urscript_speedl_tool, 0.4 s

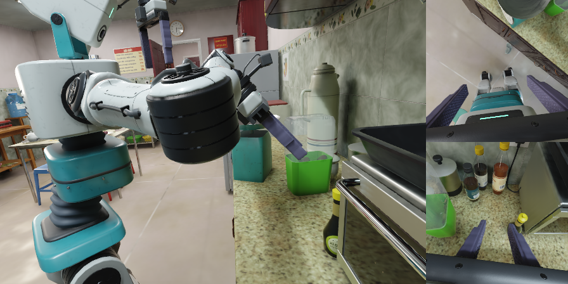R 178 168 500, 64 76 -12, -19 0 -98, 48. L -175 -76 792, 0 100 0, 65 0 -76, 128. Camera 377, -2 26 97, 100 9 0

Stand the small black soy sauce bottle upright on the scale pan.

speedl(in_tool([-0.008, 0.150, 0.084, -0.12, 0.03, 0.16]), a=5) # right
rq_move(160) # right
speedl(in_tool([0.000, 0.000, 0.000, 0.00, 0.00, 0.00]), a=5) # left
rq_move(0) # left
